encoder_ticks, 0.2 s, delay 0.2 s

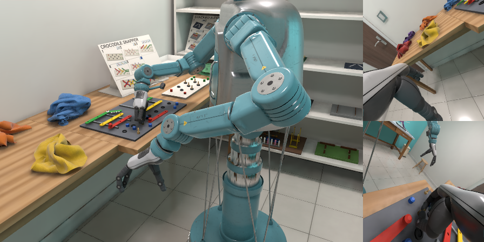R joints 40 29 -51 92 73 -61 -47, 436 -59 16, 1 10 -99, 9 99 10, 0, tips 17 35 106, 19 53 108, 7 44 72. L joints -41 75 9 124 23 -38 56, 348 400 28, 0 0 -100, -100 0 0, 96, tips 15 12 123, 21 -106 124, 4 -106 125. Torso joints 309. Base. Camera 185 1133 569, 6 -91 -41, -100 -7 0
2500,2374,1467,3098,2873,1349,1511,0,17,35,106,19,53,108,7,44,72,1583,2897,2149,3460,2307,1619,2684,96,15,12,123,21,-106,124,4,-106,125,309,0,0,2048

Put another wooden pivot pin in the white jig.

2515,2405,1485,3157,2884,1318,1555,0,17,38,105,19,50,107,7,44,68,1582,2897,2149,3461,2307,1619,2685,96,15,12,123,21,-106,124,4,-106,125,309,0,0,2048
